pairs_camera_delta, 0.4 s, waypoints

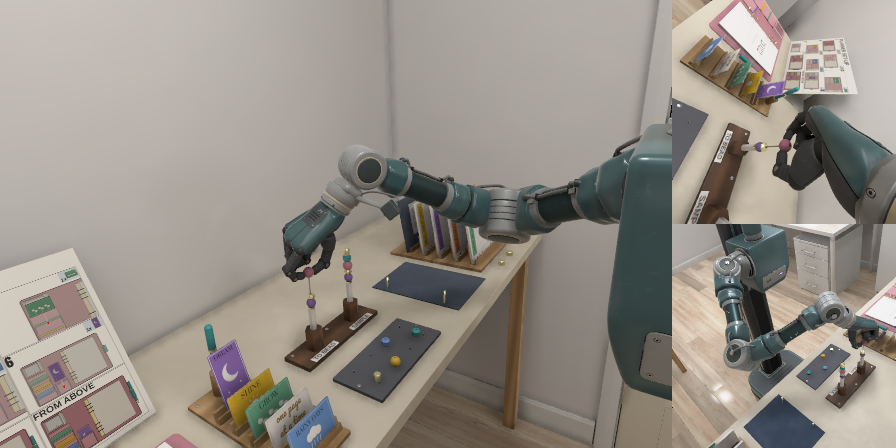R -53 96 768, -13 83 55, -78 25 -57, 6, tips 18 31 107, 18 61 108, 6 44 68, -10 42 60, -22 40 54. Base. Camera 480, -8 -94 -32

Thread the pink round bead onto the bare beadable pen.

position x=+3 y=+17 z=+4 rotation rx=-4.1 ry=+1.5 rz=-3.3 grip=-4 thumb thumb_x=+0 thumb_y=+2 thumb_z=-1 index index_x=+1 index_y=-4 index_z=-2 middle middle_x=+0 middle_y=+0 middle_z=-1 ring ring_x=+1 ring_y=+0 ring_z=+0 little little_x=+1 little_y=-1 little_z=+0 | base forward=+0 left=+0 turn_left=+0.0
